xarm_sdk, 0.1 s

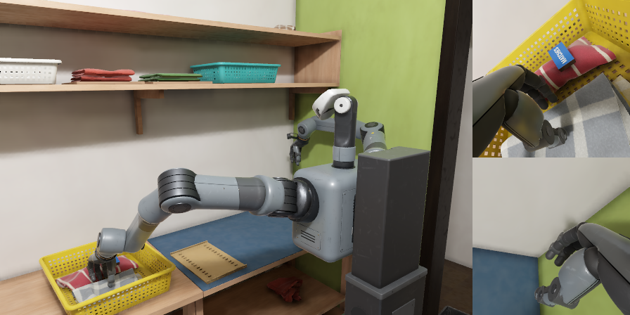R 701 -419 275, 0 0 -100, 91 -42 0, 45, tips 17 16 124, 26 78 124, 6 78 125, -15 78 121. L 509 612 40, 8 0 -100, -98 -17 -8, 42, tips 17 -18 123, 26 -76 124, 6 -76 124, -15 -76 121. Base. Camera -601 804 663, 82 -53 -20, -55 -84 -2
right.set_servo_cartesian([701.3, -418.7, 275.0, 179.9, 0.2, 65.0])
right.set_gripper_position(401)
right.move_thumb(16.8, 15.9, 123.9)
right.move_index(26.3, 77.6, 124.4)
right.move_middle(5.6, 77.8, 124.6)
right.move_ring(-15.3, 77.7, 121.0)
left.set_servo_cartesian([509.0, 612.0, 40.4, -175.5, -0.5, -80.4])
left.set_gripper_position(369)
left.move_thumb(17.0, -17.8, 123.3)
left.move_index(26.2, -76.1, 124.4)
left.move_middle(5.6, -75.9, 124.4)
left.move_ring(-15.2, -76.3, 121.0)
base.move(0.0, 0.0, 0.0)

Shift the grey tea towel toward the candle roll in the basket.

right.set_servo_cartesian([701.3, -418.6, 275.0, 179.9, 0.2, 65.0])
right.move_thumb(16.9, 16.0, 123.9)
right.move_index(26.9, 78.5, 124.6)
right.move_middle(5.6, 78.0, 124.6)
right.move_ring(-15.0, 77.9, 120.5)
left.set_servo_cartesian([508.1, 612.1, 32.7, -175.5, -0.5, -80.4])
left.set_gripper_position(368)
left.move_thumb(17.1, -17.8, 123.2)
left.move_index(26.1, -76.2, 124.4)
left.move_middle(5.6, -76.7, 124.4)
left.move_ring(-15.5, -76.1, 120.9)
